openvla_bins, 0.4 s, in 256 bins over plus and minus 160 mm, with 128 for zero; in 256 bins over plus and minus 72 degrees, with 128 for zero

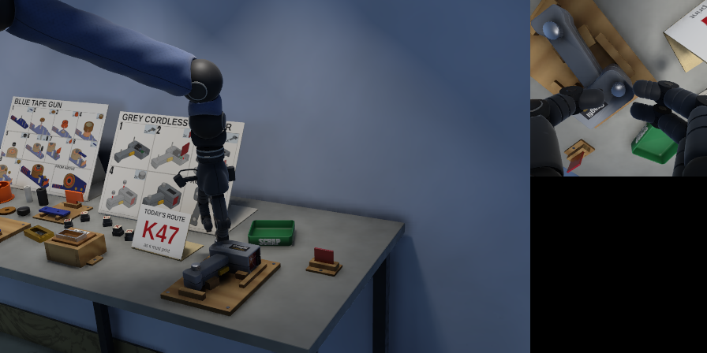R -107 128 1434, 6 94 35, -29 -32 90, 31, tips 0 -28 159, 15 25 160, -15 26 160. Camera 1520, -5 -94 -34

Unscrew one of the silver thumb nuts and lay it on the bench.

129 145 134 129 134 131 51 128 128 128 128 128 128 128 128 128
